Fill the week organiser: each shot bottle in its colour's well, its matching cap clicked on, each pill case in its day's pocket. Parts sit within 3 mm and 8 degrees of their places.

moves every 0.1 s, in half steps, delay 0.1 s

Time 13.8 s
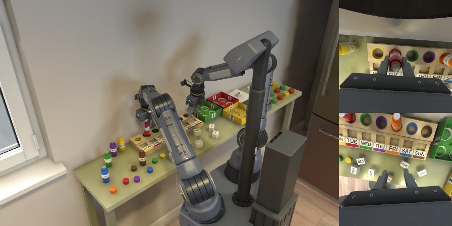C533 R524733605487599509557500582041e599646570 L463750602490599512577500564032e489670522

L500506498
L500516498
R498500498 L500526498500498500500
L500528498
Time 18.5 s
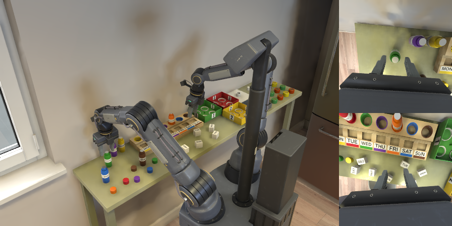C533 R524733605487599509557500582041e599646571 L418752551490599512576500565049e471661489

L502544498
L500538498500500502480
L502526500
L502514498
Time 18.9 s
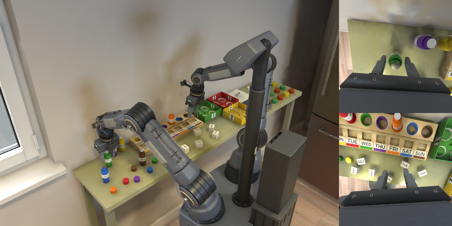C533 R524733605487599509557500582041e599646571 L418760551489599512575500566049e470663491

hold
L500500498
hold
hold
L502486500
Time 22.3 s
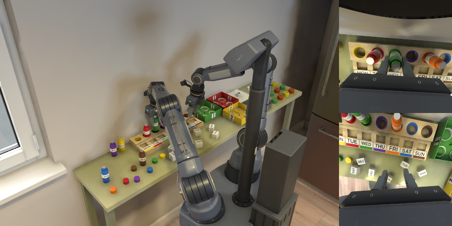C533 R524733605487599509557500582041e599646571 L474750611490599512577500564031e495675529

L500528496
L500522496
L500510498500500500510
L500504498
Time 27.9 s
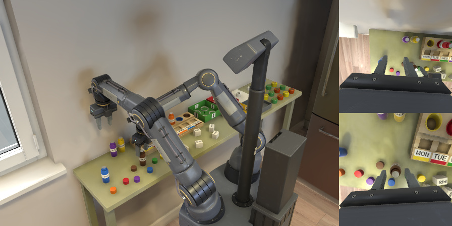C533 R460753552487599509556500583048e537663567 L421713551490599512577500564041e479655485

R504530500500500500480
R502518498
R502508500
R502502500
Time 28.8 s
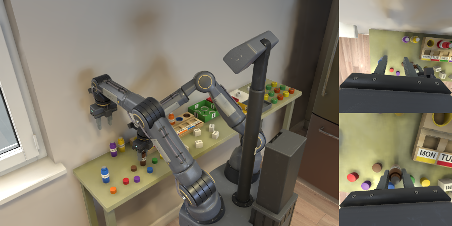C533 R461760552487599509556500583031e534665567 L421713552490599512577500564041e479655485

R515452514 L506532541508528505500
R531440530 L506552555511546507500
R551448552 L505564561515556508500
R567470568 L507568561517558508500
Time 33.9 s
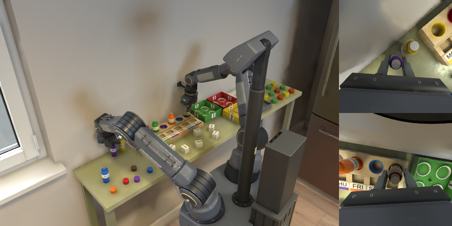C533 R519756649487599509557500582041e581664599 L422760572503593538600500493031e460672490

hold
R500486498 L500486498
R500468498 L500468498
R502444496 L502438498
R505426494 L502414498
R516420486 L506398501
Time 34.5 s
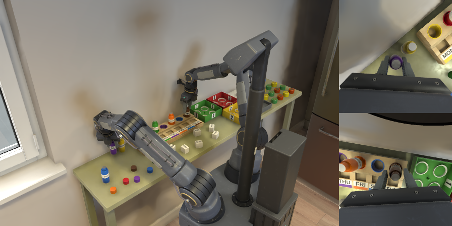C533 R519750649487599509557500582041e582662597 L422754572502593538600500493031e462670489

R527422477 L512394503
R538436466 L539406512500498500500
R538454464 L568430523
R531478471 L591454534500496500500
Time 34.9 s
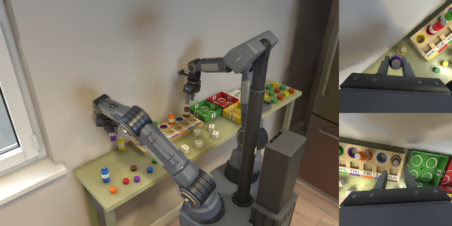C533 R525734644487599509557500582041e590654587 L427732573502593538600500494031e470661487

R520494482 L601470537
R511502491 L600482539500496500500
L602488543500496498500
L597488549500496498500
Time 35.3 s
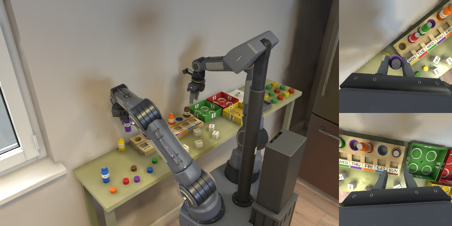C533 R528733641487599509557500582041e592653585 L445727580501593538600501496031e476657488

R500498498 L592488558500496500500
L585490568500496500500
L578490575500496500500
L570492582500496500500
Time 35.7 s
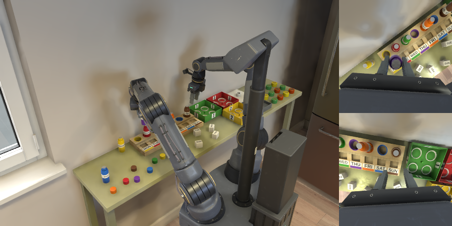C533 R528733641487599509557500582041e592653585 L464725593500593537600500499031e483656496

L565496588502496500500
L561508587502494500500
L559524583
L547554565500498500500
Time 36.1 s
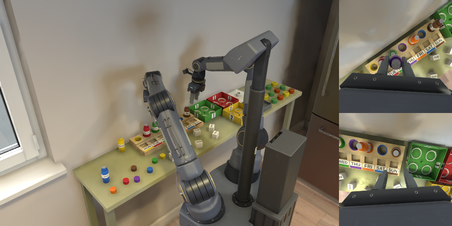C533 R528733641487599509557500582041e592653585 L479726613499593537600500503031e492663515

L533578546500498500500
L514588522
L506586505
L500564498
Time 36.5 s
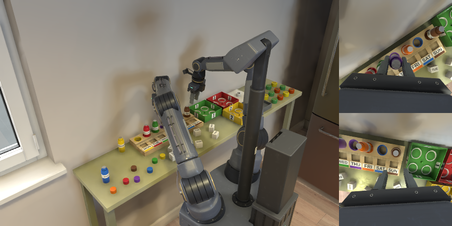C533 R528733641487599509557500582041e592653585 L485739622498593537600500504031e494669523

L500540496
L500516496
L498504496
hold
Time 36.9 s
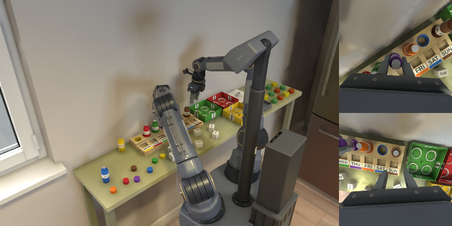C533 R528733641487599509557500582041e592653585 L485749622498593537600500504031e493671525

hold
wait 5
L500508496
L498518496
L498526496
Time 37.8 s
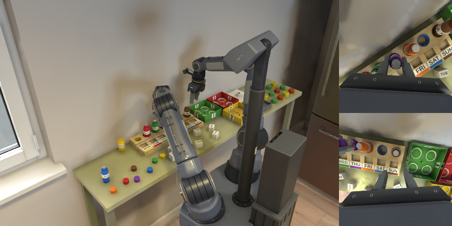C533 R528733641487599509557500582041e592653585 L485751621498593537600500504031e493672525

L498526498
L500520496
L500510496502500500510
L500504496
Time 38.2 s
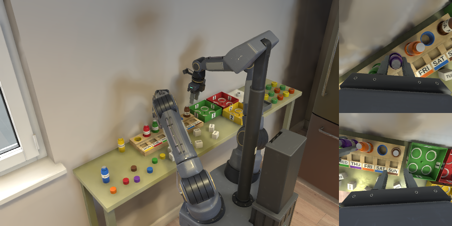C533 R528733641487599509557500582041e592653585 L485756621498593537600500504031e492673526

L500500498
hold
hold
hold
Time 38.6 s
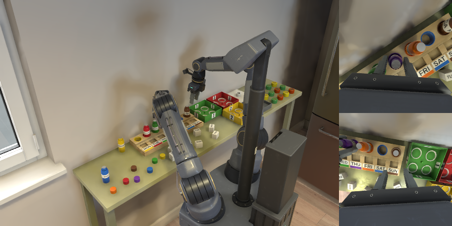C533 R528733641487599509557500582041e592653585 L485756621498593538600500504041e492673526

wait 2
L500480496
R499496494 L500458496
R490492485 L500424496
R477488471500498500507 L495404491
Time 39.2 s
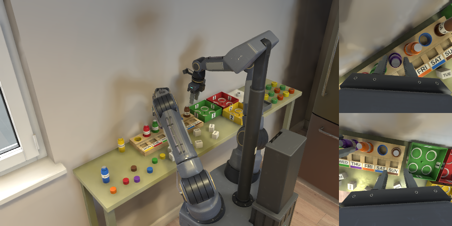C533 R528733640487599509557500582041e592653585 L485751621498593538600500504041e492672525

R453492447502496502500 L475404469
R434498424502494502500 L452422442498500500500
R423504413502492502500 L434444422
R417506411502490504500 L427460416496500500500
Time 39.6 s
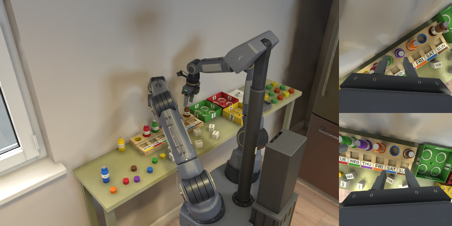C533 R515732627486599509554500584048e589652583 L477732612498593537600500504041e489663513

R421506413504488504500 L425472413
R421506411504486504500 L425476411496500500500
R421506411503486506500 L425478409496500500500
R421506411501486506500 L425478409
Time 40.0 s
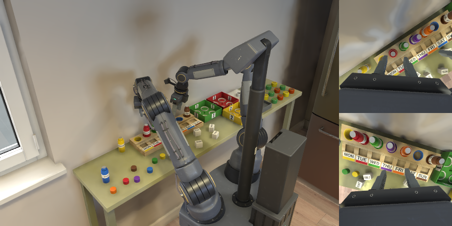C533 R499734609481598510546500589048e581652583 L461727594498594535600500504041e483657499

R421506413501486506500 L425478411496500500500
R421506413501488506500 L425478413496500500500
R421506413501488506500e440514500 L425478413496500500500
R421506413501486506500e434516497 L425476411496500500500
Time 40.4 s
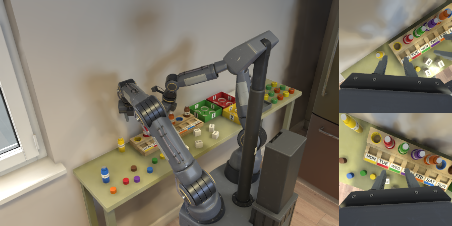C533 R482735591477597509538500593048e570653582 L445723576499594533600500504041e479655487

R423508413503486506500e433516491 L425478411
R423506413503486506500 L425478411496500502500
R423506411501488506500 L425478411
R423506413501488506500 L427476414496498500500
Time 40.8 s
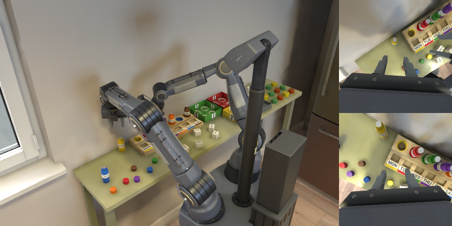C533 R468737576473596509530500595048e559656580 L431719560499595531600500504041e477654479

R423506415501486506500 L427478414496498500500
R421506413501486506500 L425476411496500500500
R423506413501488506500 L427478414496500502500
R423508413501488506500 L427478414496500502500
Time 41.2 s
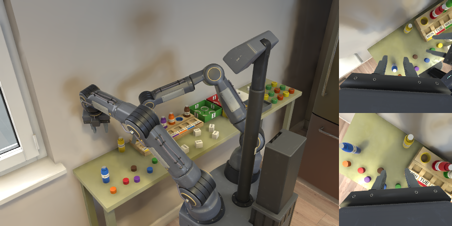C533 R451738558469595507521500598048e544660573 L415714542499596529600500504041e474655473

R421506413499486506500 L425478411496500500500
R423506415499486506500 L427480414
R423506413499488506500 L432488420498500500500
R427508416501490506500 L441498431
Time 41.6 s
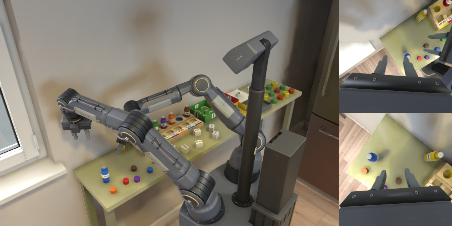C533 R434740540465594504512500599048e530668563 L399710524499596527600499504041e469659470

R432516420 L461508452
R441522433500496504500 L481514474
R463524456 L495510491
R480522478
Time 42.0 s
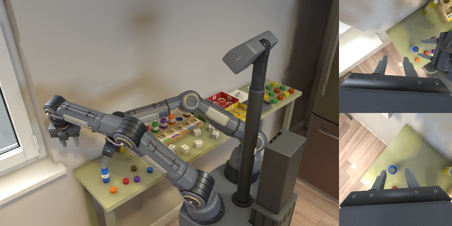C533 R420744525463593503508500600048e517680549 L392712515500596527600499504041e464663469

R495512493
hold
R504498500 L504498500
hold
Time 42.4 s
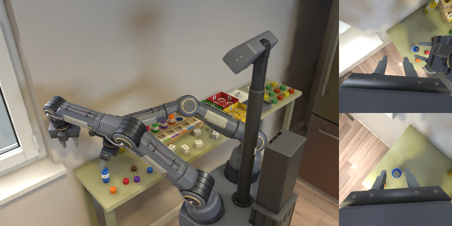C533 R419747523463593503508500600048e515684546 L392713515499596526600500504041e464663469

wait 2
R504498502 L506498503
R506498503
R506498503 L506498503
hold
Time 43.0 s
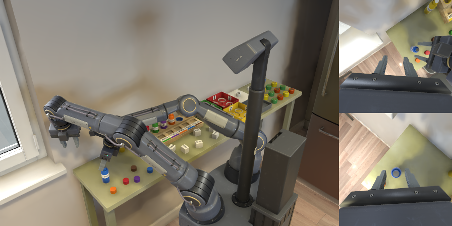C533 R419747523463593503508500600048e515684547 L392713516499596526600500504041e464663469

hold
R504512500e495510508
R504526500
R504542500
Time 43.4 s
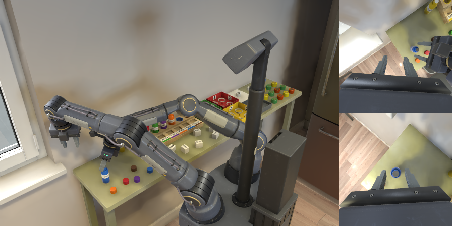C533 R419748523463593503508500600048e515684547 L392713516499596526600500504041e464663469

R504546500
R504546500
R502536500500500500480
R502524500
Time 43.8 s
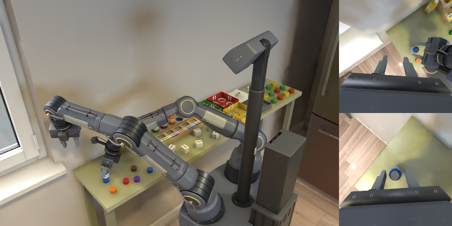C533 R419758523463593503508500600048e513687548 L392713516499596526600500504041e464663469

R502514500
hold
hold
hold
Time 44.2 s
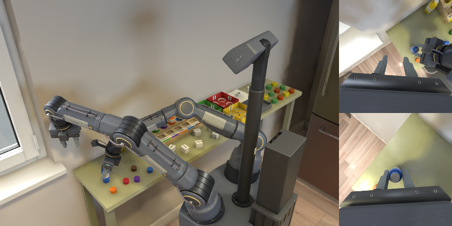C533 R419761523463593503507500600032e513688548 L392713516499596526600500504041e464663469

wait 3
R506484503 L513498513
R509470509 L523500531500496502507
R527458531 L538510556500490502500
R544456555 L546524573500484500500
